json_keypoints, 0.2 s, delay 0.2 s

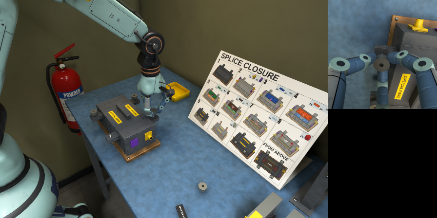R 439 -75 117, -1 0 -100, -92 39 1, 20, tips 0 -19 147, 16 8 146, -15 9 146. Base. Camera 121 -600 581, 46 66 -60, 81 -59 -2
{"arm": {"points": [439.5, -74.8, 236.5, 457.1, -82.2, 116.4, 420.3, -66.9, 116.7], "thumb": [0.0, -19.0, 147.1], "index": [15.8, 8.0, 146.1], "middle": [-14.6, 8.7, 146.0]}, "base": [0.0, 0.0, 0.000]}

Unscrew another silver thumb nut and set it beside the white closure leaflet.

{"arm": {"points": [462.4, -77.4, 270.6, 470.2, -86.4, 150.5, 453.7, -67.4, 150.7], "thumb": [0.0, -11.0, 144.1], "index": [10.9, 2.0, 143.1], "middle": [-11.5, 3.7, 144.0]}, "base": [-0.1, -0.1, 0.000]}
